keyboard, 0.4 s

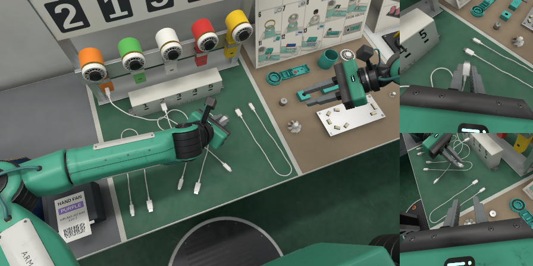R 315 586 346, -76 64 0, 0 0 100, 27. L 85 690 320, 50 65 58, 76 0 -65, 15. Base. Camera 766, 2 93 37, 100 -3 0

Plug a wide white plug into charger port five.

L> a4 w21 q17 x14
